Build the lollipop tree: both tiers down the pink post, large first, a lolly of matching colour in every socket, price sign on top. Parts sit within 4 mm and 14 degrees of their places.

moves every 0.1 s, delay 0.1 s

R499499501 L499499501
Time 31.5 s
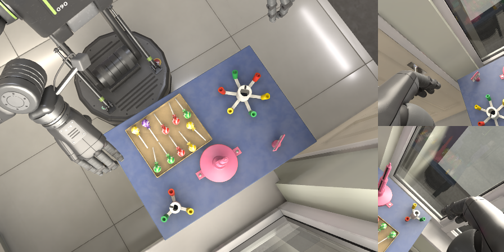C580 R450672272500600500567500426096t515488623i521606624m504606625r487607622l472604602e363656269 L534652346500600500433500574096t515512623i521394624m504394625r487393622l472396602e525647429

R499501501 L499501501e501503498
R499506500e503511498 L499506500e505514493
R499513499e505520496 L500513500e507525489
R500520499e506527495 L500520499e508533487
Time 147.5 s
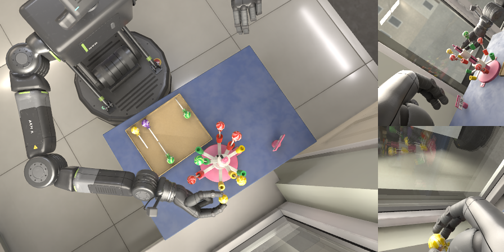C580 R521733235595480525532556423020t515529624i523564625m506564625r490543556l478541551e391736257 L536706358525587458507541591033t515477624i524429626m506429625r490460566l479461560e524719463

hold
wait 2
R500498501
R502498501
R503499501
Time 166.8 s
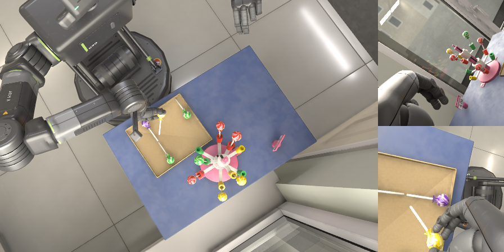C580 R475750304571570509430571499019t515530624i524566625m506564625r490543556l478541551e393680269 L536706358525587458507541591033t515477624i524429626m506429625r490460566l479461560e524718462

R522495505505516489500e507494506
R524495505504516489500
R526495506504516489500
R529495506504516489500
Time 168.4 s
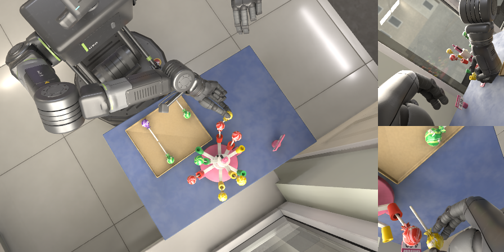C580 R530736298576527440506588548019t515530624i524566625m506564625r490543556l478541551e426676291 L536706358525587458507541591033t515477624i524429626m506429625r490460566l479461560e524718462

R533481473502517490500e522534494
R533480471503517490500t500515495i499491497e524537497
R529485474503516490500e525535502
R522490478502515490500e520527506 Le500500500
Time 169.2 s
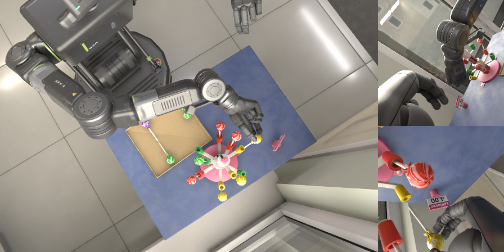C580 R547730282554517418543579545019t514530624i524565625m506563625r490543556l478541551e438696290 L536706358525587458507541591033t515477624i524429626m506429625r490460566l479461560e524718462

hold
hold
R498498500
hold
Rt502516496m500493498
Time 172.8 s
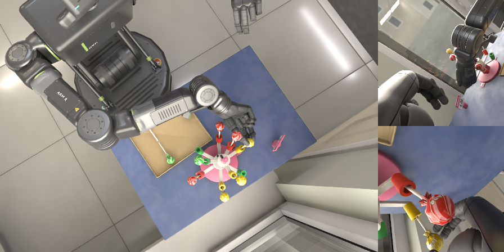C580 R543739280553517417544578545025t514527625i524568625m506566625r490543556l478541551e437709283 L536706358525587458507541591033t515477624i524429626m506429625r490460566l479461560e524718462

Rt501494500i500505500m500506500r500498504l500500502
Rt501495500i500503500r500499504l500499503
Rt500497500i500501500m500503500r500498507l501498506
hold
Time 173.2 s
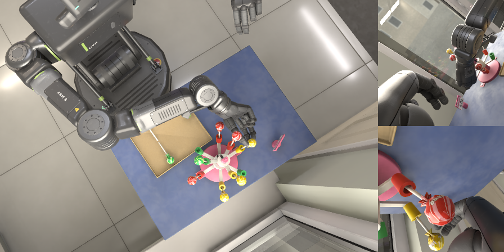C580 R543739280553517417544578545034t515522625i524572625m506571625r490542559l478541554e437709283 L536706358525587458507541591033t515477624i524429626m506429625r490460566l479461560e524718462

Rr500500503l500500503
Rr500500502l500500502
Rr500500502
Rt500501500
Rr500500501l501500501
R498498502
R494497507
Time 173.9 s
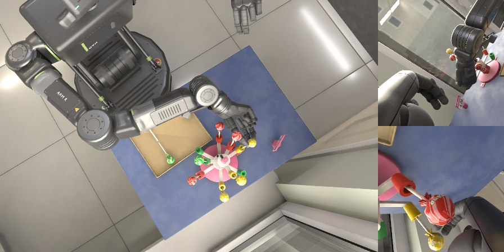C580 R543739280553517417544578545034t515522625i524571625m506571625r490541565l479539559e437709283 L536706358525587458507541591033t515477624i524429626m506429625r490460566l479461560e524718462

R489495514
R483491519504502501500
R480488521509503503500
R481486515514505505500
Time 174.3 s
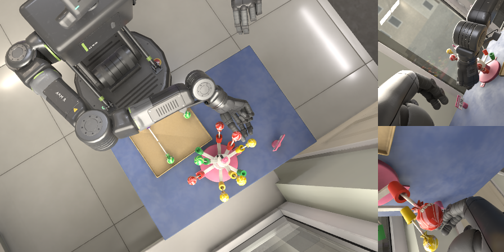C580 R540738285553519417544577546034t515523625i524571625m506571625r490541566l479539559e436707282 L536706358525587458507541591033t515477624i524429626m506429625r490460566l479461560e524718462

R484486508517506506500
R486486503518506507500
R486486502518506507500
R486486503518507506500
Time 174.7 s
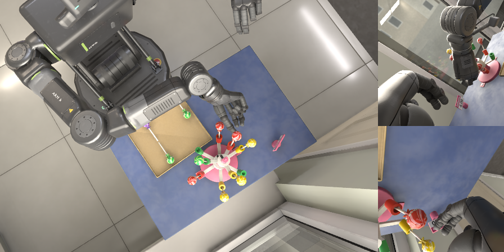C580 R533733290544541420542569559034t515523625i524571625m506571625r490541566l479539559e435704282 L536706358525587458507541591033t515477624i524429626m506429625r490460566l479461560e524718462

R486487503518507506500
R486490503518507506500
R486492503518507505500
R486495503518508504500
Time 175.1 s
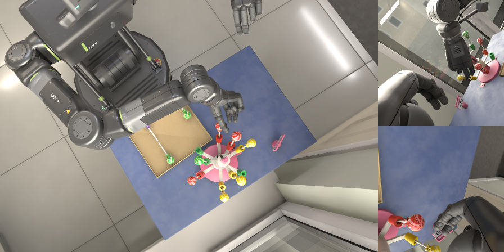C580 R526729292531566432543554572034t515523625i524571625m506571625r490541566l479539559e434703281 L536706358525587458507541591033t515477624i524429626m506429625r490460566l479461560e524718462

R485497503518508504500
R485500503518509504500
R485502503517509503500
R485504503517509503500
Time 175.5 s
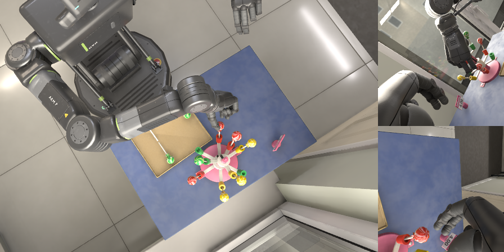C580 R521729294521581446549539578034t515523625i524571625m506571625r490541566l479539559e432705279 L536706358525587458507541591033t515477624i524429626m506429625r490460566l479461560e524718462

R485505503517509503500
R485507503517510502500
R486508503517510502500
R486509503517510502500
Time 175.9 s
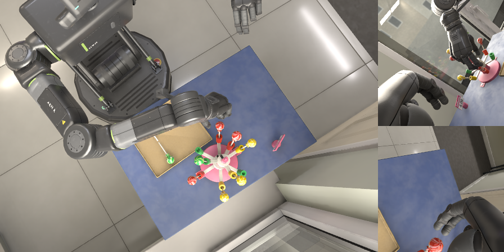C580 R515733296511594468560520578034t515523625i524571625m506571625r490541566l479539559e427712273 L536706358525587458507541591033t515477624i524429626m506429625r490460566l479461560e524718463

R486509503518511502500
R485509503518511502500
R485510503517510502500
R486511503517510502500
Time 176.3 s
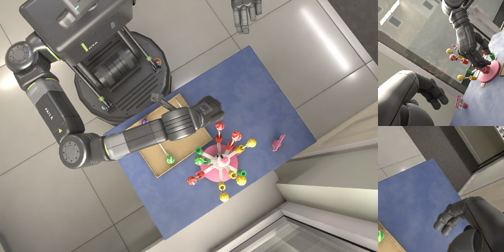C580 R510737298506599488569505572034t515523625i524571625m506571625r490541566l479539559e423718269 L536706358525587458507541591033t515477624i524429626m506429625r490460566l479461560e524718463

R487512502517511502500
R487512502517511502500
R487512502517511503500
R487513502517510503500
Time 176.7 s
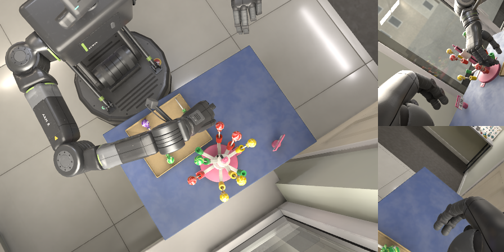C580 R504742300503599514581489558034t515523625i524571625m506571625r490541566l479539559e414729264 L536706358525587458507541591033t515477624i524429626m506429625r490460566l479461560e524718463

R488513502516510502500
R488514502516511502500e477521493
R488515503516511502500e472506489
R487515502517511502500e466485486
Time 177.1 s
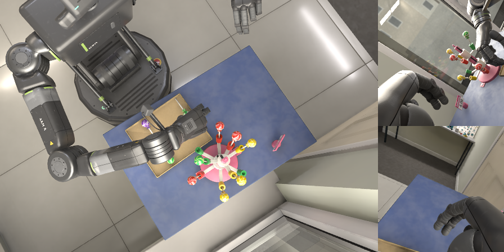C580 R499748302503593536589481541034t515523625i524571625m506571625r490541566l479539559e404736260 L536706358525587458507541591033t515477624i524429626m506429625r490460566l479461560e524719462

R487514501517511502500e466475487
R488513501516511502500e471479491
R489514502514510502500e478490494
R492510501511508502500e485496497
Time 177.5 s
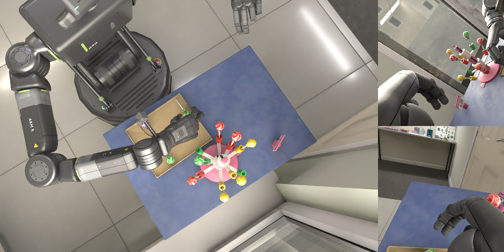C580 R495753303507584554594476525033t515523625i524571625m506571625r490541566l479539559e394729257 L536706358525587458507541591033t515477624i524429626m506429625r490460566l479461560e524718463

R494506500507505501500e490500498
R496502500504502500500e496500499
Re499501500
hold
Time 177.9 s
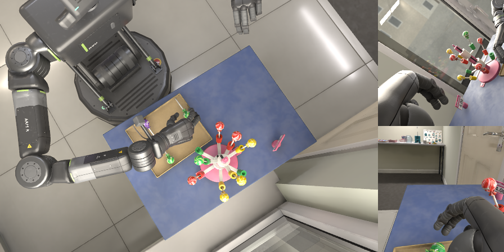C580 R493757304510577563596476514033t515523625i524571625m506571625r490541566l479539559e389728255 L536706358525587458507541591033t515477624i524429626m506429625r490460566l479461560e524719462

hold
hold
hold
hold
R500499501
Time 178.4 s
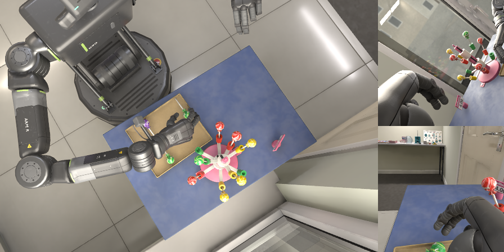C580 R493757304510577563596476514033t515523625i524571625m506571625r490541566l479539559e389728256 L536706358525587458507541591033t515477624i524429626m506429625r490460566l479461560e524718463

hold
R499499501
hold
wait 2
R501503500
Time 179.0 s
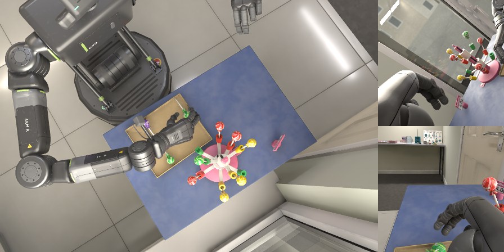C580 R493757304510577563596476514033t515523625i524571625m506571625r490541566l479539559e389728256 L536706358525587458507541591033t515477624i524429626m506429625r490460566l479461560e524718463

R504507500e506499501
R505512500e507497501
R503513500499500500500e505496500
R501513500e503499500
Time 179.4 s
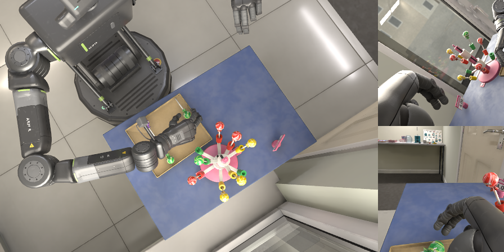C580 R495761304510577563596476514033t515523625i524571625m506571625r490541566l479539559e391727256 L536706358525587458507541591033t515477624i524429626m506429625r490460566l479461560e524719462

R499510500e502500500
R499504500e501500501
hold
R499499500
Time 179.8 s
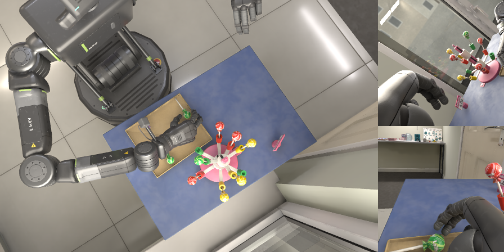C580 R496764304510578562596476514033t515523625i524571625m506571625r490541566l479539559e391727256 L536706358525587458507541591033t515477624i524429626m506429625r490460566l479461560e523718463

Rt500504500i500497500m500497500
Rt500506500i500495500m500495500
Rt500506500i500495500m500495500
Rt500505500i500495500m500495500
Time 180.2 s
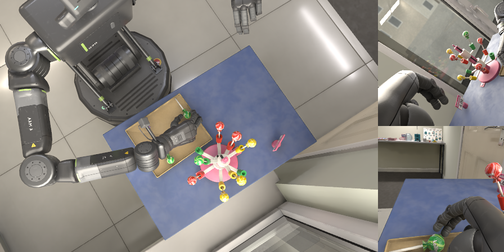C580 R496764304510578562596476514024t515528625i524567625m506567626r490541566l479539559e391727256 L536706358525587458507541591033t515477624i524429626m506429625r490460566l479461560e523718463

Rt500505500i500495500m500494500
Rt500500499i500495500m500499500
Rt500500499i500495500
Rt500507498i499499499m500496498
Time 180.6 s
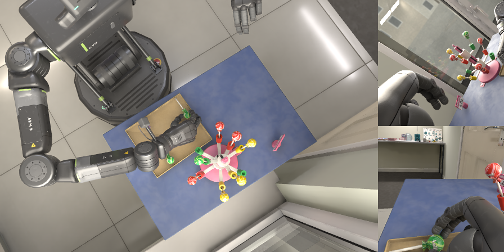C580 R496764304510578562596476514021t515527625i524562626m506566626r490541566l479539559e391727256 L536706358525587458507541591033t515477624i524429626m506429625r490460566l479461560e523718463

Rt501515497i499497499m500493498r500500498l500500498
Rt502517496i499496498m500492497r500500497
Rt501515496i499494498r500500497l501500497
Rt501513496r500500497
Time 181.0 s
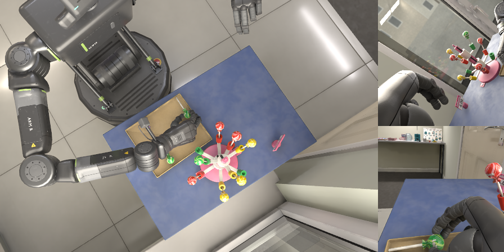C580 R496764304510578562596476514018t516531624i524563625m506565626r490541563l479539558e391727256 L536706358525587458507541591033t515477624i524429626m506429625r490460566l479461560e523718463

Rr500500497l501500498
Rt500514496r500500497l500500498
Rr500500497l500500498
Rt500515496i499493498m499492497l500500498
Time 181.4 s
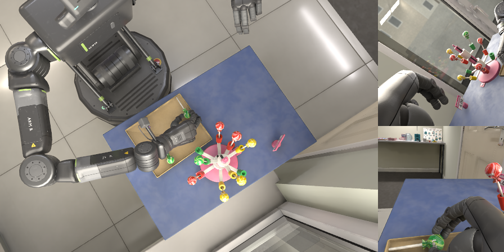C580 R496764304510578562596476514018t516530624i524563625m506565626r490540560l479540555e391727256 L536706358525587458507541591033t515477624i524429626m506429625r490460566l479461560e523718463

R499494500r500501497l500501498
R499487500m500491497l500501498e500486499
R498478500498502499500t500516495e498472499
R498471498495504498500r499501499l500501499e496457501
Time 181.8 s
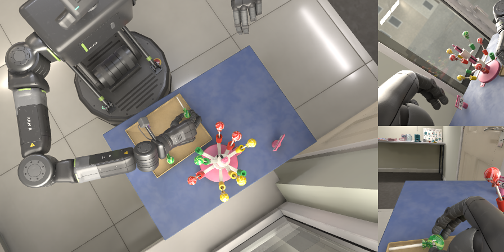C580 R496760304511578562596476514018t515530625i524562625m506564626r490541557l479541552e391722256 L536706358525587459507541591033t515477624i524429626m506429625r490460566l479461560e524719462

R498472497491507497500e495447505
R498481496488510497500t501517495i499493498r500501499l500501499e496441510
R498490496486511497500r500501499e497438516 Le500500500
R498493496485512496500e502434524
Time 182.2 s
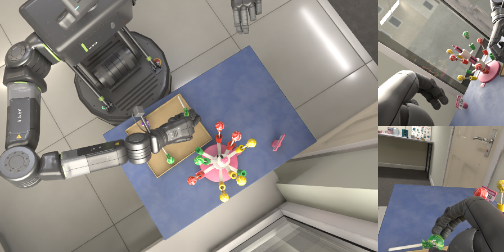C580 R496752302521586547596473506018t515531625i524562625m507564626r490542556l478542551e389698259 L536706358525587458507541591033t515477624i524429626m506429625r490460566l479461560e524719462

R498492496485512496500t501518494i498492497m499490496e507431533
R497492495485512496500
R497492494484512496500
R498493494484512496500e518448551
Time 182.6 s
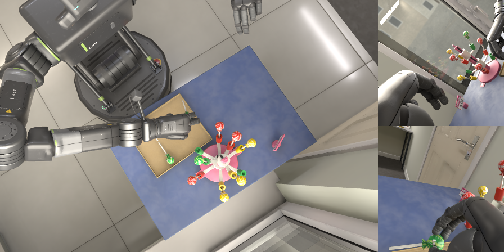C580 R496750299532592523595468495017t515531625i523562625m506564625r490543556l478542551e393671275 L536706358525587458507541591033t515477624i524429626m506429625r490460566l479461560e523718463

R499491494484513496500e516461546
R498492493485513496500e512474536
R497491493485513496500e511480530
R497492494484512497500e512484529
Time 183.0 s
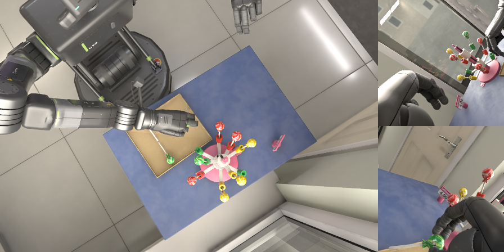C580 R496747295539592497591460486017t515531625i523562625m506564625r490543556l478542551e398659291 L536706358525587458507541591033t515477624i524429626m506429625r490460566l479461560e524718462

R498491495484512497500e514487528
R499492495485512496500e515491525
R499490494485512496500e514494520
R499491494485512496500t500518494i499492498e514498514
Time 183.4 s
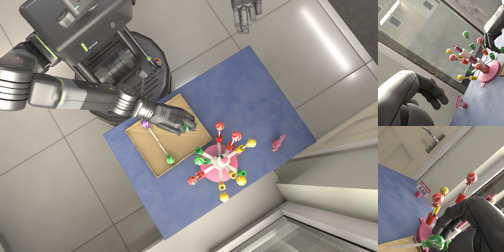C580 R495743291541586470586452481017t515531625i523562625m506564625r490543556l478542551e403655300 L536706358525587458507541591033t515477624i524429626m506429625r490460566l479461560e524718462

R499489494485512496500e515501510
R499489494485512496500e516504506
R499488493485512496500e516506503
R499488493485512496500e517509499
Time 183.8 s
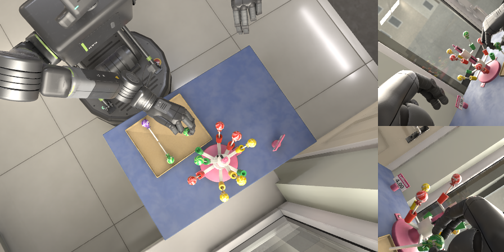C580 R495739288538575446579444478017t515531625i524562625m506564625r490543556l478542551e409656303 L536706358525587458507541591033t515477624i524429626m506429625r490460566l479461560e524718462

R499486493485512496500e517511497
R499485493484513496500e519513495
R500485492484513496500e520516494
R500485492485512496500e520517493
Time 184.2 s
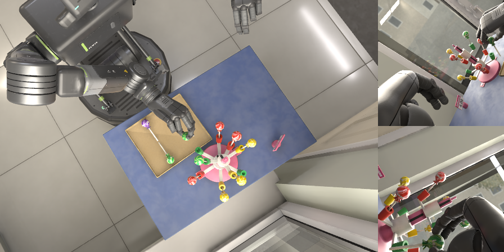C580 R495733285531561427573436477017t515531625i524562625m506564625r490543556l478542551e414659302 L536706358525587458507541591033t515477624i524429626m507429625r490460566l479461560e524718462

R500487492485511496500e520518493
R501489493486511496500e521518495
R502497494488509496500e522521495
R504506496492507497500e521524493
